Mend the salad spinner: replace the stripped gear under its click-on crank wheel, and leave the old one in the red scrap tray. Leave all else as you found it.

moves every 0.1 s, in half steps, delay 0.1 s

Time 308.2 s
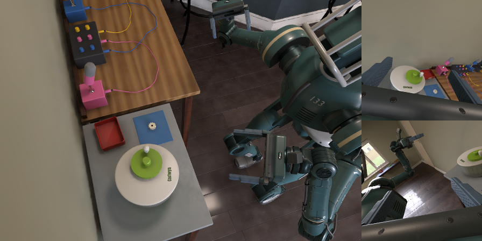C561 R551683443506518402405531500110e564745508 L539674325403518517515488598110e611732288

hold
B504497502
B514491506
B528483513
B541476518
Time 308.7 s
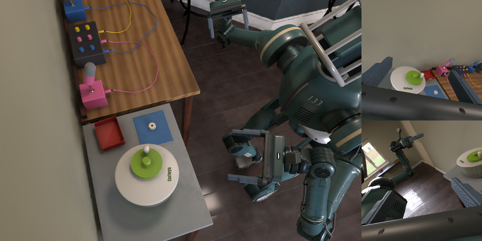C561 R545683443508518402405530498110e556745508 L535674324403517516514488598110e607732289

B549471521
B550470522
B545473520
B536479516
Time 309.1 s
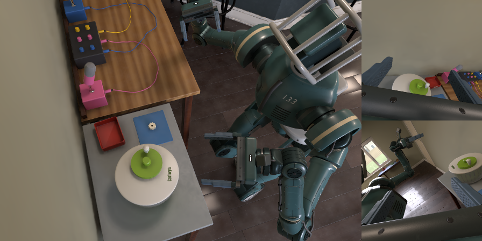C561 R519683439514518403405531492110e527745505 L516674321402518510508488599110e591732290

B524486511
hold
hold
hold
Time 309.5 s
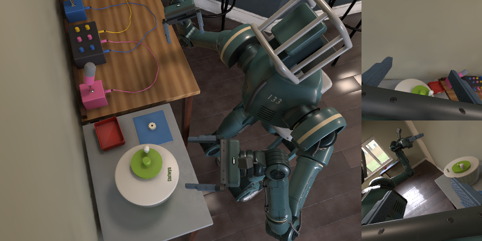C561 R512683438516518403405531490110e518745504 L511674319402518508506488599110e586732289

hold
hold
hold
R500502496 L498502501500502500460
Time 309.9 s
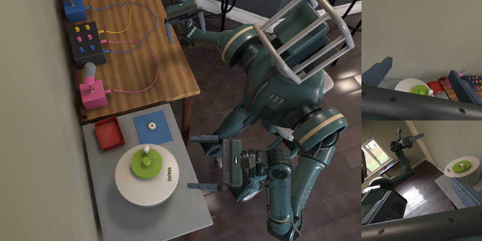C561 R512683438516518403405531491110e518745504 L511674319402518508506488599110e586732289

R492512477505502502500 L489518509496506495460
R483526457512506503500 L477534517492514488460
R476538436517510503500 L469548523489520485460
R472544423520510504500 L466554526488522483460
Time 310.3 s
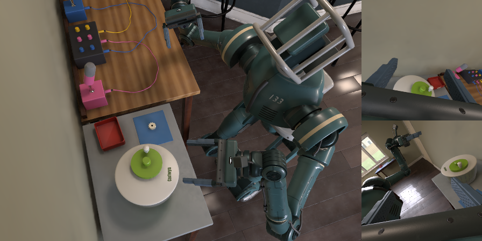C561 R509688430512525404405529496110e518744505 L507680322404525515514492599083e586733290

R468550414520512506500 L464558527487522482465
R467550412520512506500 L464558527487522482500
R468548418520512506500 L468552525488520483500
R471542425520510504500e483418521 L472546521490518487500
